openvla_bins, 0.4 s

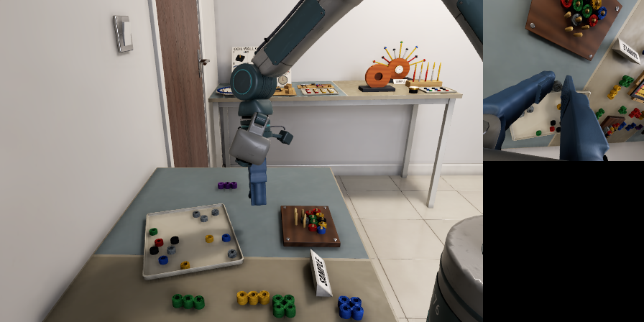R 36 83 745, 4 99 13, 7 12 -99, 16. Base. Camera 432, -3 -93 -38

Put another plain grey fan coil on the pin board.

194 127 135 127 127 127 38 128 128 128
